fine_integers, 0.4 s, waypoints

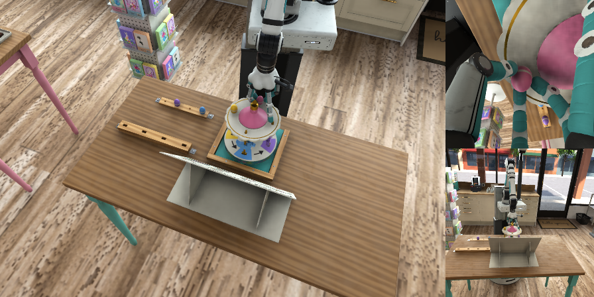R 381 -39 190, 0 -1 -100, 8 -100 1, 24, tips 0 -18 146, 100 -33 140, 13 18 146, -12 16 146, -100 -32 140. Base. Camera 1189 -73 1061, -55 -7 -83, -13 99 -1
38130,-3933,18974,31273,1306,13,2419,0,-1799,14553,9993,-3290,13992,1287,1788,14595,-1184,1644,14572,-10022,-3250,13979,0,0,0

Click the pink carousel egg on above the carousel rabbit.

37922,-4999,24202,31289,-238,-17,3627,0,-2571,14631,10486,-3437,13647,1619,2235,14667,-1537,2128,14649,-10750,-3501,13351,2,1,0
